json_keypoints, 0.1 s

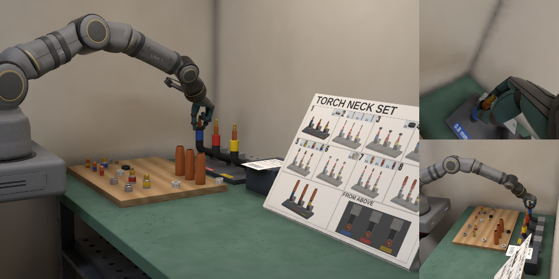R 678 194 127, -4 26 -97, 98 18 0, 11, tips 14 22 104, 13 55 105, 5 37 55. Base. Camera -169 -1265 396, 51 84 -18, 86 -52 1
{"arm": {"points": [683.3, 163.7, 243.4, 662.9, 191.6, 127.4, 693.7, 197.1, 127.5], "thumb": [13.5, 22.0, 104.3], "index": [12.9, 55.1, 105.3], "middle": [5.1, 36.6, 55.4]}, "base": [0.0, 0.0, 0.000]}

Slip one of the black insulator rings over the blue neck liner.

{"arm": {"points": [683.2, 163.5, 242.3, 668.4, 192.4, 126.3, 688.1, 195.9, 126.4], "thumb": [13.5, 27.1, 103.3], "index": [13.5, 50.5, 104.3], "middle": [5.1, 36.7, 55.7]}}
